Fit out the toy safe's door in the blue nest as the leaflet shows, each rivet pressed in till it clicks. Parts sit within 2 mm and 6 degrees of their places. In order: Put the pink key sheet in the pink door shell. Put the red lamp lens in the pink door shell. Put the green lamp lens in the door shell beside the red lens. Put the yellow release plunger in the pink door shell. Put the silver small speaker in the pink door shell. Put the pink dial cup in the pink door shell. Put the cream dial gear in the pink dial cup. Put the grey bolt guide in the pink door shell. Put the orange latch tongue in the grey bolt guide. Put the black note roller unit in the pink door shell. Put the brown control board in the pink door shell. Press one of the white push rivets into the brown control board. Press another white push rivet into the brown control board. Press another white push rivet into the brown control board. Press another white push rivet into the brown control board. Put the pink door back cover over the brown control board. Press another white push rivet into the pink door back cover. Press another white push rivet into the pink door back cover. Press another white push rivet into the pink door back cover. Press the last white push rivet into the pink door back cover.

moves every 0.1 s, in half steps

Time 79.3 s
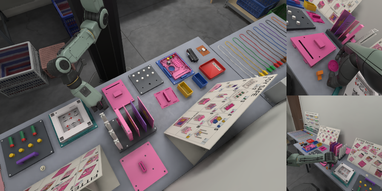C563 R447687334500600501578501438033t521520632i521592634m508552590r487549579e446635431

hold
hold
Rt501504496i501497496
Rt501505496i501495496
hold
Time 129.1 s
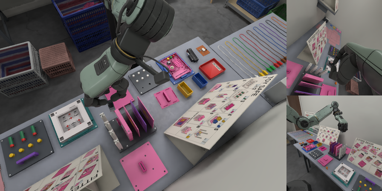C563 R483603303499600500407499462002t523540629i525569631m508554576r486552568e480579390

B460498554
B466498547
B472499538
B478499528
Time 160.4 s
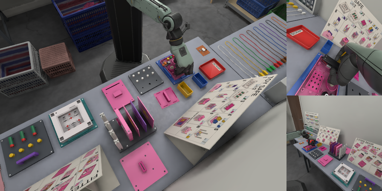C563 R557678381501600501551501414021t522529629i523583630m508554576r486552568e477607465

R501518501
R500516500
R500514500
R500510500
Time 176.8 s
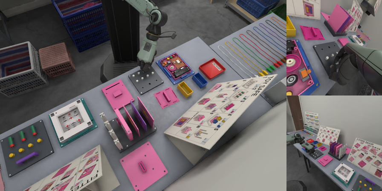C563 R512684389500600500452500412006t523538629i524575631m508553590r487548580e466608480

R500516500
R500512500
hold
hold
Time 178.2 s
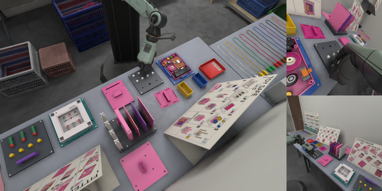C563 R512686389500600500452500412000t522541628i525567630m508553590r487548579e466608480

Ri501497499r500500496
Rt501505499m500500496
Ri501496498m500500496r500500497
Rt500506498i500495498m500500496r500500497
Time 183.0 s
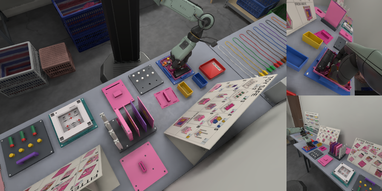C563 R555682391503600498415501448000t522542629i525567631m508554576r487552568e508598454

hold
R500500500
R500504500
R500506500
R500508500
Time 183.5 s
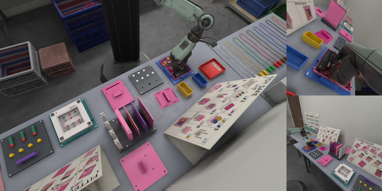C563 R555683391503600498414501448000t522542629i525567631m508554576r487552568e508598454

R500512500
R500514500
R500516500
R498516501
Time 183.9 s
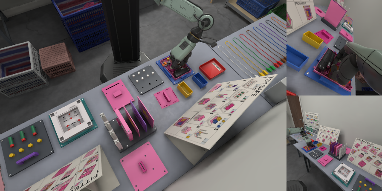C563 R556683391503600497414501448000t522542628i525567630m508554576r487552568e508598453

R498516501
hold
hold
R500508500t500504499i500497499
R500502500t500500501i500499500
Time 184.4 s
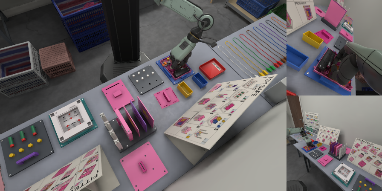C563 R556683391503600497414501448000t522542628i525567630m508554576r487552568e508598453

R500498500t500499500i500501500
R500494500
R500488500t500498500i500502500
R497480499500498500500t500496500i499506500m500499504r500498503
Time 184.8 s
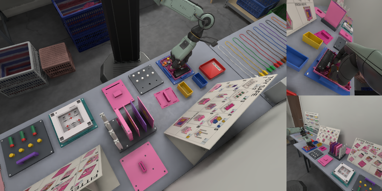C563 R556681391503600498415501448002t522540628i525568631m508554576r487552568e508598454

R492474498500496500500t500496500i499507500m500498508r500497507
R484470496500494500500t500498500m500498509r500497508
R462472490500486500500m499500507r500499507
R439478483501476502500m499501505r500500505
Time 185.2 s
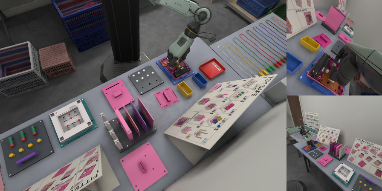C563 R549675389503600498420501441007t522538628i524575631m508552586r487549577e500602457

R422488478501470502500m500500503r500500503
R414498476501466502500m500500503
R411504475500466504500r500500501
R414508476499466503500
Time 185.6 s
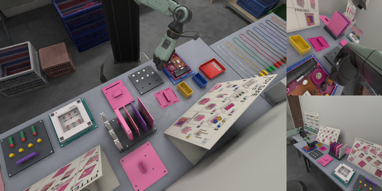C563 R530674384501600501437501422007t522537628i524575631m508552589r487549579e483607465

R421518479499468503500
R432528482499474503500
R456534489498482501500
R478536494498490501500
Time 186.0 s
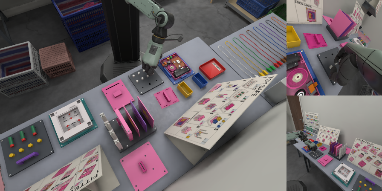C563 R518681381500600502452501412007t522537628i524575631m508552590r487549579e473608473

R492532498
R497524499
R500516500
R500512500
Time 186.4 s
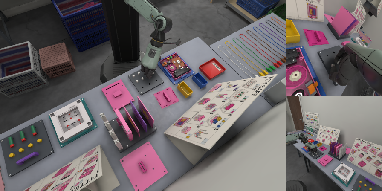C563 R517686381499600501453501412007t522537628i524575631m508552590r487549579e473608473

hold
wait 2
Rt500503500i500496500
Rt500504500i500495500
Ri501495500
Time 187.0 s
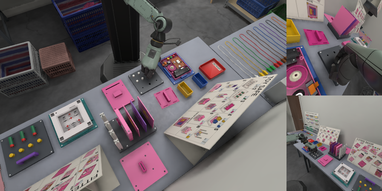C563 R517686381500600501453501412003t522540628i524572631m508552590r487549579e473608472

Rt500503501i501495500
Rt500502500i501495500
Rt500503500i500495500
Rt500500499i500499499
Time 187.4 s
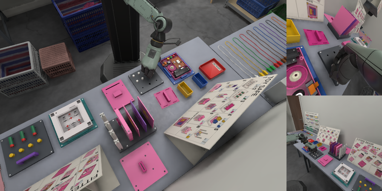C563 R517686381500600501453501412000t522542629i525567631m508552590r487549579e473608472

Rt500502498i500497498m500500498r500500499
Rt501503498m500500496r500500496
Rt501504499i501496499
Rm500500496r500500496
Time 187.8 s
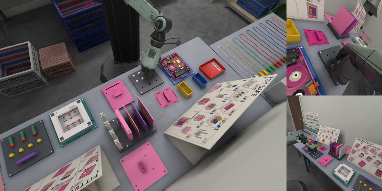C563 R517686381500600501453501412000t522542628i525567631m508552586r487549576e473608473

Rt501505498i501496498m500500496r500500497
R500502500t501506498i501495498m500500496r500500497
R500496500i501494497m500500496r500501497
R500486500
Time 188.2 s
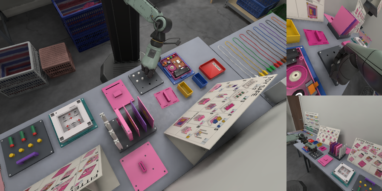C563 R517685381500600501453501412000t522542629i525567631m508552581r487549572e473608473

R505472501t501507496i501493496m500500497r500501497
R512456505500502500500m500501497r500501497
R532452511500504500500
R559458518500506500500m500501498r500501498
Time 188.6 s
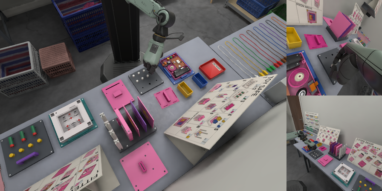C563 R520677382500600500451500413000t523542629i525567631m508553578r487551569e473608473

R580472525500508500500
R589486529502510499500
R591492528503510501500
R589494529503510501500
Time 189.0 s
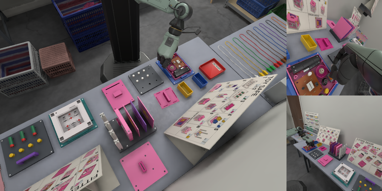C563 R539673388500600500445500416000t523542629i525567631m508554577r487551568e483607466

R590498531502510499500
R589502529502510499500
R578510526502508499500
R558520519502506499500
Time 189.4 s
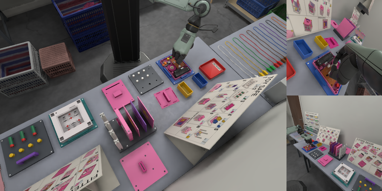C563 R558673394500600500439500421000t523542629i525567631m508554577r487551568e499603461

R534526510
R514522504
R501514502
R498506501
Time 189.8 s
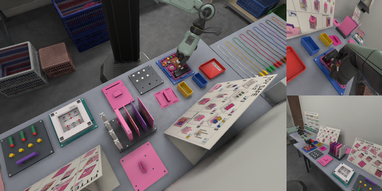C563 R563678395500600501438501422000t523542629i525567631m508554577r487551568e504601459

hold
hold
R500506500
R499510498501502497500
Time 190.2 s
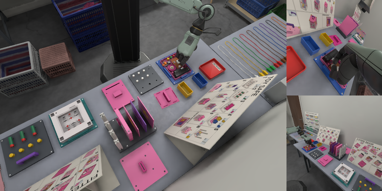C563 R563679395500600501438501422000t523542629i525567631m508554577r487551568e504601459

R499510498
R498512501500500500500
R500510500
R500508500
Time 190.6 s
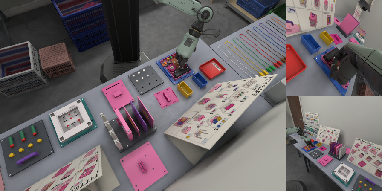C563 R563681395501600501438502422000t523542629i525567631m508554577r487551568e504601459

R500506500
R500504500
R500504500
hold
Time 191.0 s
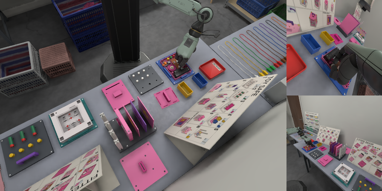C563 R563682395501600501437501422000t523542629i525566631m508554577r487551568e504601459

hold
R500506500
R500508500
R500512500
R500514500
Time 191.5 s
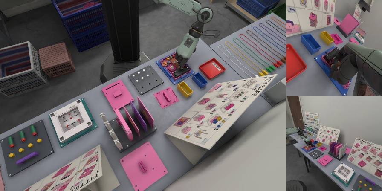C563 R563682395501600500437501422000t522542629i525566630m508554577r487551568e505601459

R500518500
R500520500
R500522500
R498524501
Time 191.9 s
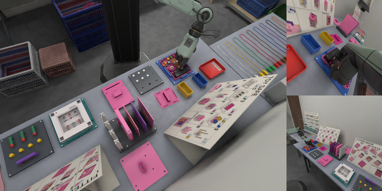C563 R563682395501600499437500422000t522541628i525566630m508554577r487551568e505600459

hold
hold
R498526501
hold
R501528502
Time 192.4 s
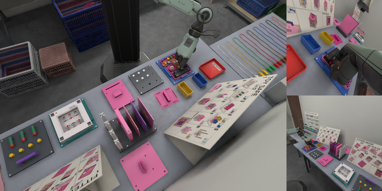C563 R563682395501600498437499422000t522541629i525566630m508554577r487551568e505600459

R501530502
hold
hold
R500508500
R499486498
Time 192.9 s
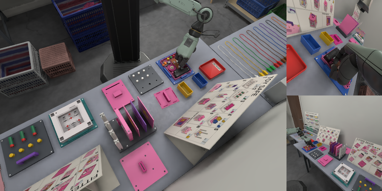C563 R563682395501600499437499422000t522542629i525566630m508554577r487551568e505601459

R501466497506496499500
R500450500503490498500t501507498m500501499
R497460502502480499500t500506498i500495498
R500476500500470500500i501494497
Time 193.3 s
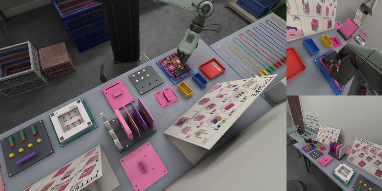C563 R563674395501600501444502417000t522542629i525566631m508554576r487551568e500603461

R502488499501464502500t500507497i501493497
R502492496503464501500
R501496497502464499500i501493496
R500496500499464498500
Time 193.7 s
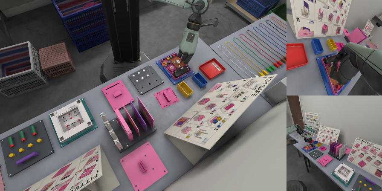C563 R563672394500600503469503405000t522542629i525566631m508555576r487551568e493605464

R501496502499464498500
R500498500500464500500
R502502499500464500500
R502502499500464500500
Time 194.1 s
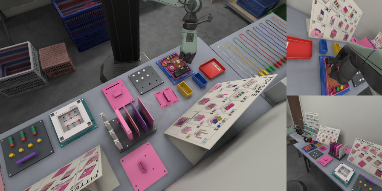C563 R564671394499600503497503400000t522542629i525566631m508555576r487551568e486606467

R500500500500464500500
R500500500500466500500
R500500500502466499500
R501502497502464499500
